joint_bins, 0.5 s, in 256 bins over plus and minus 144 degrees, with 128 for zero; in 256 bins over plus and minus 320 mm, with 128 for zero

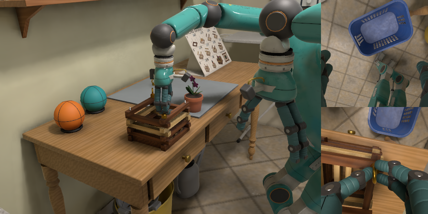R joints 129 17 -93 57 110 -82 -10, 542 108 149, 1 -1 -100, 26 96 -1, 0, tips 0 -9 143, 12 8 144, -12 8 144. L joints 121 128 -86 131 -71 92 -27, 310 423 219, 0 0 -100, 56 -83 0, 126, tips 0 75 145, 12 -74 147, -12 -74 147. Torso joints 398. Base. Camera 477 954 514, 9 -92 -39, -100 -7 -5

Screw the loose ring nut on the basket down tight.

131 127 122 126 134 130 183 0 128 128 128 128 128 128 128 128 128 128 128 128 128 128 128 128 255 128 128 128 128 128 128 128 128 128 127 128 128 128
